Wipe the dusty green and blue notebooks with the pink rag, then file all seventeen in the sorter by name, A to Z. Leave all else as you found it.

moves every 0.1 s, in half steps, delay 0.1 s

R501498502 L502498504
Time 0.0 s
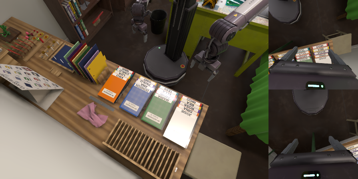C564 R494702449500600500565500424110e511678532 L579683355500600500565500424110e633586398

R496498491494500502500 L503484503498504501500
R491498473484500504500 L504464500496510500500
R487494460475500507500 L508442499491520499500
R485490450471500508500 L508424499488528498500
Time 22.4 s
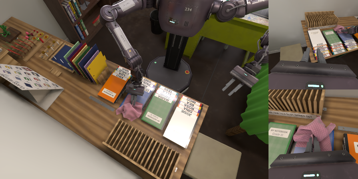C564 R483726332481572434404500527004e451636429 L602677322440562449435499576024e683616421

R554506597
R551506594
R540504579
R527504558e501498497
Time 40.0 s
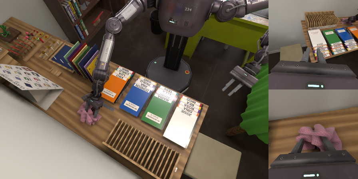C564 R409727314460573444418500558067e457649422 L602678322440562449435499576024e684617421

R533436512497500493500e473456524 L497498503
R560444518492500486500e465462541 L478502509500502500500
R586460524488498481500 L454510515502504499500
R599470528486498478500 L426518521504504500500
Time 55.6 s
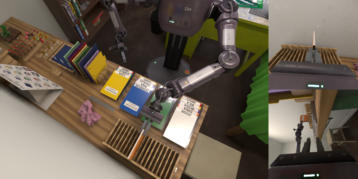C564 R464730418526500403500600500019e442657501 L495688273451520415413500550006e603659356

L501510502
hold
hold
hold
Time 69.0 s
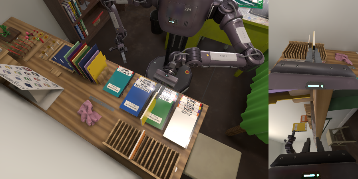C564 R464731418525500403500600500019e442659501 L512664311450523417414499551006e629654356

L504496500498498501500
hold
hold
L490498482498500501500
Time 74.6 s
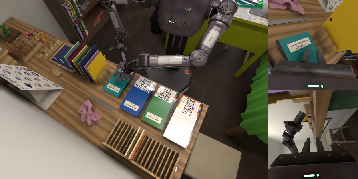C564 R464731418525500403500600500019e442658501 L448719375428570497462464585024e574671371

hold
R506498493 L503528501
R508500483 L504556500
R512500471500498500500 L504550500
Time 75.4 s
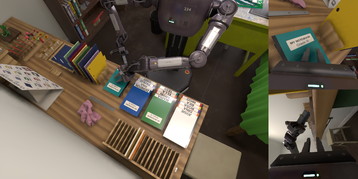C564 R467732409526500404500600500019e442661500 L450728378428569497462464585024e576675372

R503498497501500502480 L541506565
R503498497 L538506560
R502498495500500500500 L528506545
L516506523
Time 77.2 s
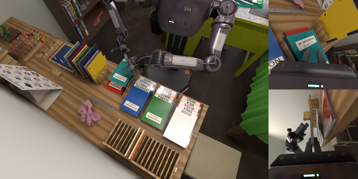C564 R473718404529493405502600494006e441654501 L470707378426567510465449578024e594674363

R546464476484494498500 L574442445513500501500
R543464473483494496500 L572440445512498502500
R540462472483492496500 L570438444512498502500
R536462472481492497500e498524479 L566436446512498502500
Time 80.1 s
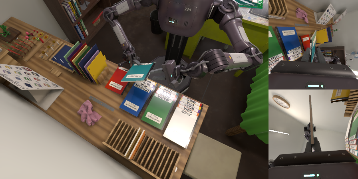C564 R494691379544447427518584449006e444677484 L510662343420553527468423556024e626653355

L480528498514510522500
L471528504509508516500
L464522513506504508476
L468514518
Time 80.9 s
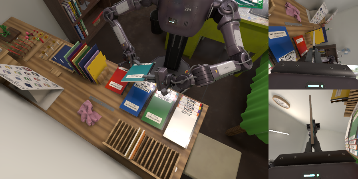C564 R494691379544447427518585450006e444677484 L499670344415539536482415550006e621662357

R503496501498498501500
hold
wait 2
R503498503500500500513
hold
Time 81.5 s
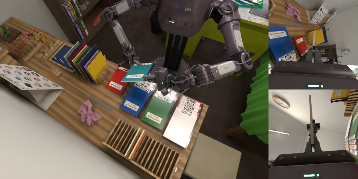C564 R494691379544447427518585450006e444677484 L499670344415539536482415550006e621663357

R503498501
hold
hold
hold
hold
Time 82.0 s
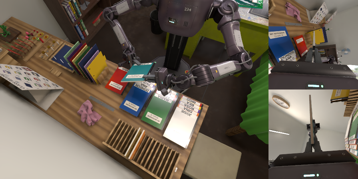C564 R494691379544448427518585450009e444677484 L499670344415539536482415550006e621663357

hold
hold
hold
R505504511 L509492492498500501500
R512512528 L520484476494496501500
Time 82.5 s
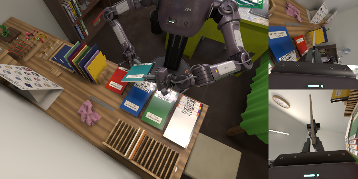C564 R494691379544447427518585450019e444677484 L499670344416540536482416551006e621662356

R513524547 L530484463487490499500
R511538563505502502500 L537492458479482496500
R495548565512504503500 L537496460474478496500
R472550556517508504500 L538496462474478496500
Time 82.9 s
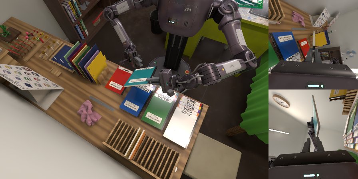C564 R496698390544450425517586452019e444675490 L506668336414545522475423559006e629660357

R457554547521510504500 L537498460474478496500
R451556543524510505500 L537498458474478496500
R450556541525510507500 L537498458472478497500
R450554541525512507500 L537498460472478497500
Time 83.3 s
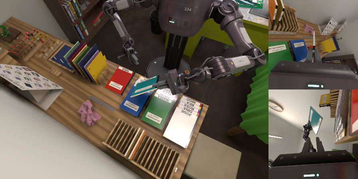C564 R486711400539465415510594467019e443668496 L513668326414550497461438568006e637659359

R448554542524512505500 L538496462474478496500
R449554543524510505500 L539494459474478496500
R447556544524510505500 L539494459472478497500
R447556544525512507500 L539496459472478497500
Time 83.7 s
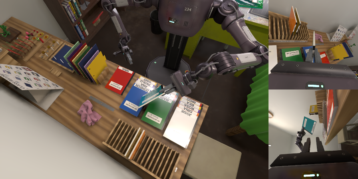C564 R474723410533484407504599484019e443663500 L522667317418550471447454571006e645658362

R456548538522510506500 L539496459472478497500
R467536529517508504500 L540494461472478497500
R479520518510506502500 L540494461472478497500
R494506507504502500500 L542494460472476497500
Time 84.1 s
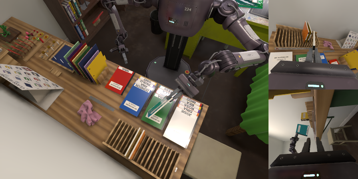C564 R465733417527499404500600499019e443660501 L530666308427544448434472569006e651658365

R501500502 L540494461472476497500
L540492461472478497500
L543490462472478497500
L542490465472478497500
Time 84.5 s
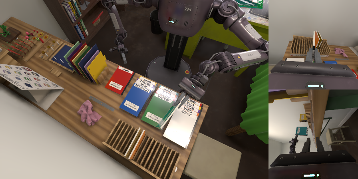C564 R464733418526500404500600500019e443660501 L538665299439533428421488561006e655659368

L537492469477480497500
L529494477483486496500
L518494486488492498500
L508498494494496501500
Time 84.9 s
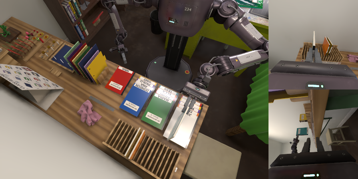C564 R464733418526500404500600500019e443660501 L545664292450522416414499551006e657660369

L504498500
hold
hold
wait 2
L501496502
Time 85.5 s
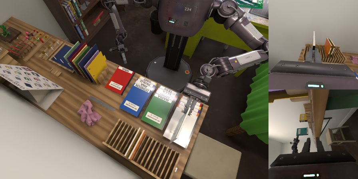C564 R464733418526500404500600500019e443660501 L546664292451521415413500550006e657660370

hold
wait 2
L488498483
L475500461498500501500
L457502436
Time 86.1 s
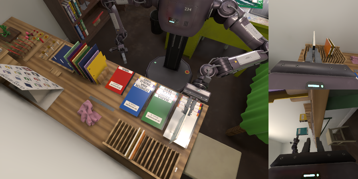C564 R464733418526500404500600500019e443660501 L544664289451521415413500550006e653661367

L448502420
L445506417498500501500
L449508422
L458520433
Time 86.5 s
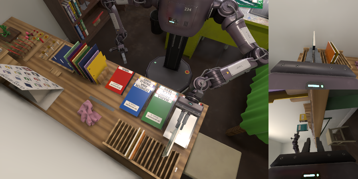C564 R464733417526500404500600500019e443660501 L534665273451520415413500550006e641663361

L468530444498500501500
L474538455496500502500
L480544463
L491552478
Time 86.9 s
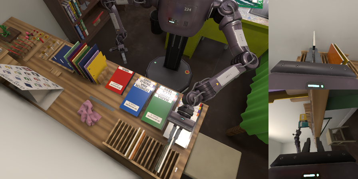C564 R464733418526500404500600500019e443660501 L524673259451519415413500550006e625665358

L499556492
L502554499
L502550499502500499510
L502536499502500499504
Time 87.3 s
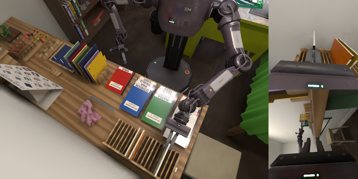C564 R464733418526500404500600500019e443660501 L523685257451519415413500550006e622669359

L501522502
L503512501500500500500
hold
hold
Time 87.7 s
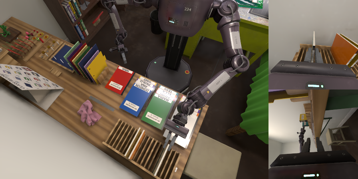C564 R464733418526500404500600500019e443660501 L523690256451520415413500550016e621670359

hold
hold
hold
hold
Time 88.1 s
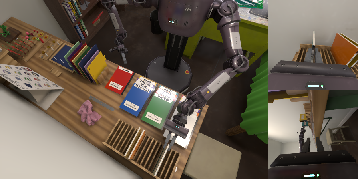C564 R464733418526500404500600500019e443660501 L523690256451520415413500550010e621670359

hold
L504498500
hold
hold
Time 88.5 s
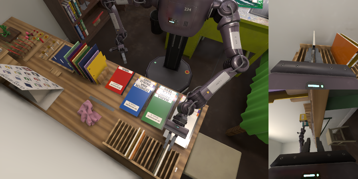C564 R464733418526500404500600500019e443660501 L523690256451520415413500550010e621670359

hold
hold
L512492517
L519488535500500500514
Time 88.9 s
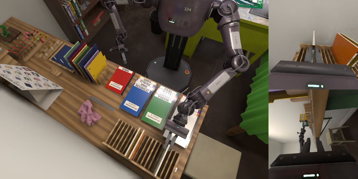C564 R464733418526500404500600500019e443660501 L523690257451520415413500550010e623670359

L518488558504502498500
L505494574506506499500
L479506583510510498500
L454520585513514495500
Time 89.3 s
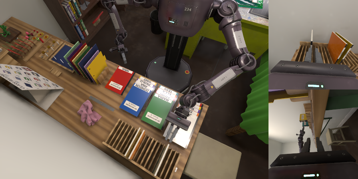C564 R464733418526500404500600500019e443660501 L525688270449523417415499553017e632670361

L443526585516516496500
L441526586516516496500
L442524588516516496500
L442526588516516496500
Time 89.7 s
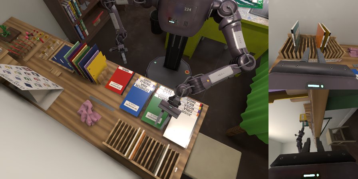C564 R464733418526500404500600500019e443660501 L512694289441534427422496562024e629672361

L444526587515516494500
L442526588515516494500
L442524588516516496500
L442524588516516496500
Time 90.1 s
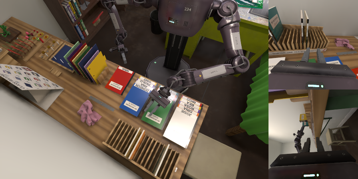C564 R464733418526500404500600500019e443660501 L499700308434545439429492570024e622675361

L444524587516516496500
L444524587517516495500
L444524589517516495500
L444524589516516496500
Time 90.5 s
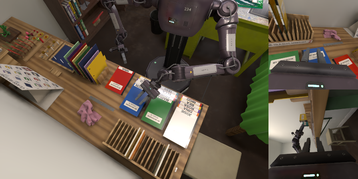C564 R464733418526500404500600500019e443660501 L486706328430554454438485577024e611679362

L444524589515516494500
L444524587515516494500
L444522589516516496500
L444524589516516496500
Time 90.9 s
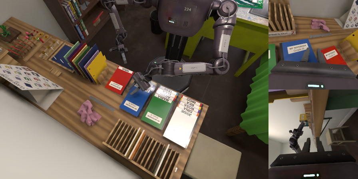C564 R464733418526500404500600500019e443660501 L473712347427561469447478582024e599681365

L444522589516516496500
L446522588516516496500
L446522588516516496500
L447522585516516496500
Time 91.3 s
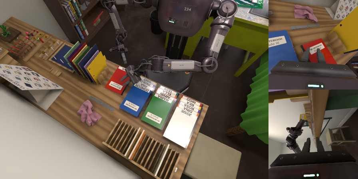C564 R464733418526500404500600500019e443660501 L462716364427566484455471584024e589682369

L460516569512514497500
L475510548507510497500
L489504524
hold
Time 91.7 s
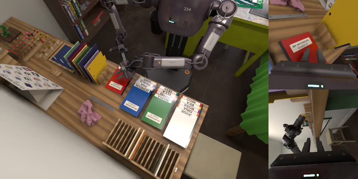C564 R464733418526500404500600500019e443660501 L452721380428570498463464586024e577681375

hold
hold
hold
R503500492 L500528500
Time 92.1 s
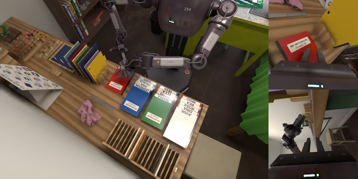C564 R464733418526500404500600500019e443660501 L451721380428570498463464586024e577681375

R506500484 L500556500501500502500
R508500473 L503548501
R509500466 L504524500
R509500470 L508508509
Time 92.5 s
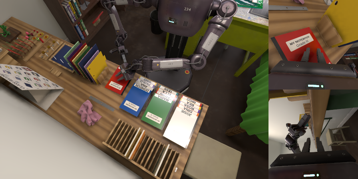C564 R465733412526499404500600500019e443662500 L451730380428569498463464585024e578684377

R506502482 L516506522
R503500492 L523506538
R503498497501500502480 L529506547
R503498497 L527506538
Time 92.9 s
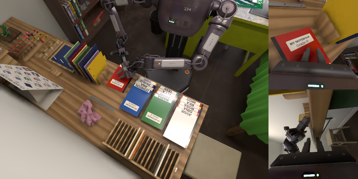C564 R466734409526500404500600500019e443663500 L454730386427569497463464586024e580686377

R504498494 L520506531
L512506517
L507506510
hold
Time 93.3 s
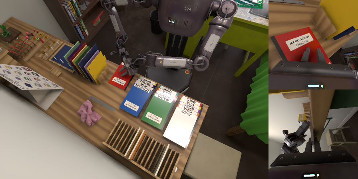C564 R466734409526500404500600500006e443662500 L457730390427568497463464586024e583688376

R501498497
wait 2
R501492497 L506490508
R501484497 L505472507
R504470498 L507448495506500499500
R506460499497500499500 L515436485512502502500
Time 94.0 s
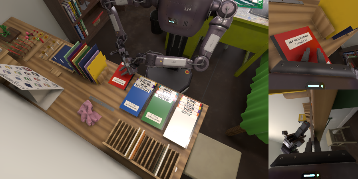C564 R466732408526501404500600501006e442659500 L457726390428569498463464585024e583687376

R512454497496500500500 L529436472516502502500
R520454491493498499500 L543444458520502502500
R530456485490496498500 L554448449519502503500e540498481
R539458479486496497500 L565448444516500502500
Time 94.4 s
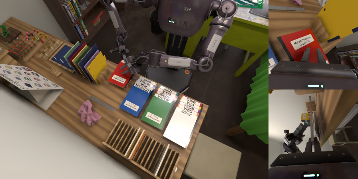C564 R469723407527497404501600497006e442655501 L464713383427567508465452580024e590685371

R543460478486496497500 L572444443516500502500
R544462477486494497500 L573442443514500503500
R544462475483494496500 L572440443512498502500
R541462474483494496500 L570436444512498502500
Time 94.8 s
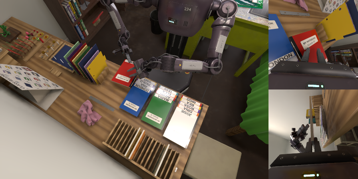C564 R478714401531487406503599487006e442658500 L480701370425565514465443574024e601682366

R538464473483494496500e498524481 L565434448512498502500e547458471
R533464471483494496500 L561434450512498502500e546450470
R531464470481494497500 L556434452510498502500e547444471
R529464470481494495500 L552436458510498502500e549434473
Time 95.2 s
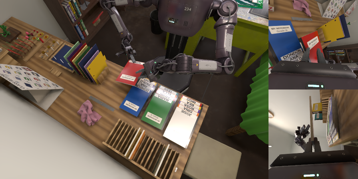C564 R486707394534474410507597475006e442664496 L493687358424562518464437568024e612672360

R523462468481494495500 L547436463510498502500e547432478
R521464467481492495500 L542438465510498502500e535444485
R519466468481492495500 L537442469507498501500e528448490
R517466469481494495500 L536444472507498501500e526458495
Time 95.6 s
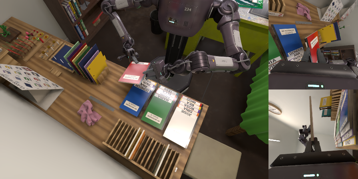C564 R490699387538460417513592462006e443671491 L503673350423560521464431563024e621659356

R518468471481494497500 L532448473508498503500e516472497
R517470473483494496500 L529454477509498505500e516474497
R511478480488496497500 L523466484508498503500e517474499
R507486491493498499500 L516478491505498502500e510480498
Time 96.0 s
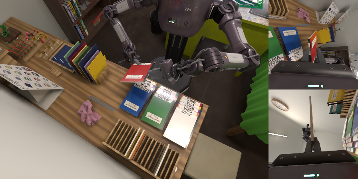C564 R494693380540448424518585451006e444677485 L509662344421556523465427558024e626653355

R506492498 L507490497
hold
hold
R501498502498500501500 L502498504
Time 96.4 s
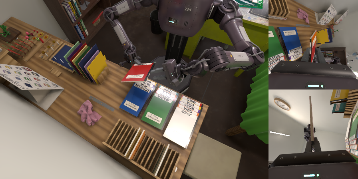C564 R494692380540447425518585450006e444678485 L510660343420556524465426557024e627652355

hold
L503500501501502502500
L497506499504504505500
L492514497507506510500
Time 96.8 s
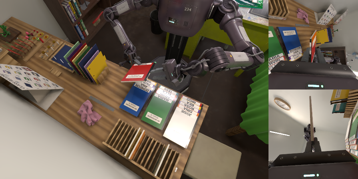C564 R494692380540447426518584449006e444678485 L510661343420554526467424556024e627653356

L487522495512508519500
L481528497514510522500
L473528503510506518500
L466522512506504508476
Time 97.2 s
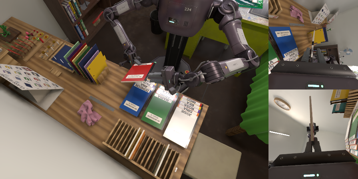C564 R494692379540447425518585450006e444678485 L505667342415540535481416551024e625660357

L468514516
L477510512
L490504507
hold
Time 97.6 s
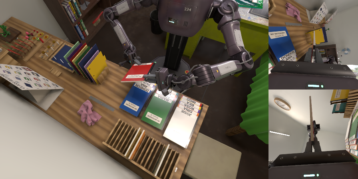C564 R494692380540447425518585450006e444678485 L500670344416539536482415550007e621662356

L503498501
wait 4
R503498501500500500513
hold
hold
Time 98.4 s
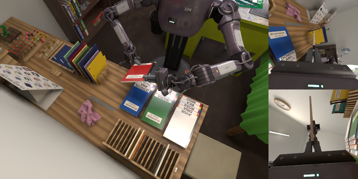C564 R494692380540447425518585450006e444678485 L500670344416539536482415550006e621662356

hold
R504500505 L504496500499498503500
R508508518 L510488487496496502500
R514516533 L513482475491494499500
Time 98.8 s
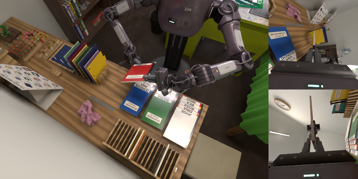C564 R494692380540447425518585450019e445678485 L500670344415540535482416551006e622662356

R520528548503502501500 L507486475483486496500
R524542555508502503500 L500496480476480495500
R522550541515506504500 L497496484472478497500
R518554523524508505500 L497498482472478497500
